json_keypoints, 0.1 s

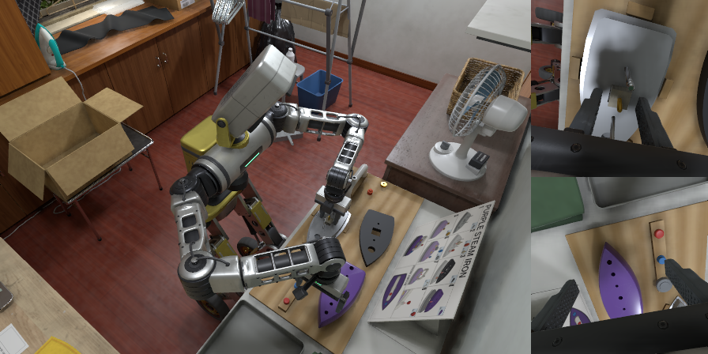R 489 -222 171, 0 0 -100, -100 2 0, 110. L 367 102 52, 0 0 -100, 100 -2 0, 44. Base. Camera 602 -630 1065, -39 56 -74, 82 57 0
{"right": {"points": [488.8, -222.4, 291.2, 553.5, -223.2, 171.1, 423.6, -220.9, 171.4]}, "left": {"points": [366.8, 102.7, 172.4, 399.2, 101.7, 52.6, 335.4, 102.6, 52.3]}, "base": [0.0, 0.0, 0.000]}

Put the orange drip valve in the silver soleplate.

{"left": {"points": [368.1, 105.9, 210.4, 400.5, 105.0, 90.6, 336.8, 106.0, 90.3]}}
